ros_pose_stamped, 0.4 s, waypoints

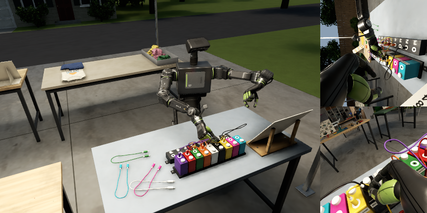R 756 2 125, 35 74 -57, 90 -43 -1, 0, tips 15 44 122, 17 53 123, 6 45 63, -10 43 56, -22 41 51. L 631 243 276, 71 -9 -70, 13 99 0, 13, tips 15 -27 124, 15 -67 125, 6 -44 74, -10 -40 66, -22 -39 60. Base. Camera 1755 -349 935, -87 3 -49, 5 100 -4
right_pose: {position: {x: 0.7558, y: 0.0019, z: 0.1254}, orientation: {x: -0.750, y: -0.474, z: -0.388, w: 0.250}}
right_gripper: {position: 0.0000}
right_thumb: {thumb_x: 0.0154, thumb_y: 0.0436, thumb_z: 0.1220}
right_index: {index_x: 0.0167, index_y: 0.0528, index_z: 0.1230}
right_middle: {middle_x: 0.0064, middle_y: 0.0445, middle_z: 0.0631}
right_ring: {ring_x: -0.0102, ring_y: 0.0427, ring_z: 0.0564}
right_little: {little_x: -0.0220, little_y: 0.0414, little_z: 0.0510}
left_pose: {position: {x: 0.6309, y: 0.2434, z: 0.2765}, orientation: {x: 0.058, y: 0.921, z: -0.027, w: 0.385}}
left_gripper: {position: 0.0131}
left_thumb: {thumb_x: 0.0149, thumb_y: -0.0272, thumb_z: 0.1244}
left_index: {index_x: 0.0153, index_y: -0.0666, index_z: 0.1253}
left_middle: {middle_x: 0.0064, middle_y: -0.0439, middle_z: 0.0737}
left_ring: {ring_x: -0.0097, ring_y: -0.0400, ring_z: 0.0660}
left_little: {little_x: -0.0216, little_y: -0.0390, little_z: 0.0596}
base: {forward: 0.0000, left: 0.0000, turn_left: 0.000}

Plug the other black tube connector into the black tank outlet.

right_pose: {position: {x: 0.7565, y: 0.0029, z: 0.1216}, orientation: {x: -0.749, y: -0.474, z: -0.389, w: 0.250}}
right_thumb: {thumb_x: 0.0152, thumb_y: 0.0369, thumb_z: 0.1240}
right_index: {index_x: 0.0168, index_y: 0.0558, index_z: 0.1250}
right_middle: {middle_x: 0.0064, middle_y: 0.0435, middle_z: 0.0741}
right_ring: {ring_x: -0.0101, ring_y: 0.0399, ring_z: 0.0662}
right_little: {little_x: -0.0210, little_y: 0.0394, little_z: 0.0600}
left_pose: {position: {x: 0.6315, y: 0.2434, z: 0.2761}, orientation: {x: 0.058, y: 0.921, z: -0.027, w: 0.385}}
left_gripper: {position: 0.0130}
left_thumb: {thumb_x: 0.0150, thumb_y: -0.0272, thumb_z: 0.1244}
left_index: {index_x: 0.0149, index_y: -0.0670, index_z: 0.1250}
left_middle: {middle_x: 0.0063, middle_y: -0.0443, middle_z: 0.0734}
left_ring: {ring_x: -0.0097, ring_y: -0.0400, ring_z: 0.0661}
left_little: {little_x: -0.0212, little_y: -0.0391, little_z: 0.0590}
base: {forward: 0.0000, left: -0.0001, turn_left: 0.000}
